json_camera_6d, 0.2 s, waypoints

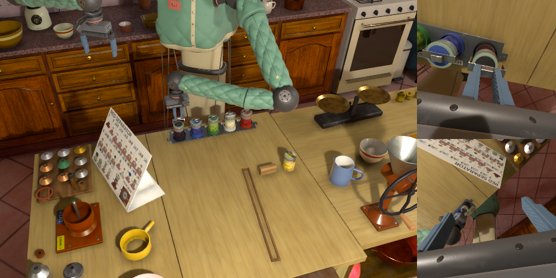R -423 -343 1516, 0 76 65, -96 -17 21, 110. L -149 -109 1904, 0 76 65, -96 18 -21, 19. Base. Camera 1297, 0 -76 -65
{"right": {"position": [-0.423, -0.343, 1.516], "rotation": [-0.272, 0.627, -0.730, -0.962, -0.174, 0.210], "gripper": 0.110}, "left": {"position": [-0.149, -0.109, 1.904], "rotation": [0.279, 0.622, -0.732, -0.960, 0.184, -0.209], "gripper": 0.019}, "base": [0.000, 0.000, 0.000]}

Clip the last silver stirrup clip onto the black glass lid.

{"right": {"position": [-0.423, -0.343, 1.516], "rotation": [-0.272, 0.627, -0.729, -0.962, -0.175, 0.209], "gripper": 0.110}, "left": {"position": [-0.148, -0.109, 1.906], "rotation": [0.277, 0.622, -0.732, -0.961, 0.183, -0.209], "gripper": 0.000}, "base": [0.000, 0.000, 0.000]}
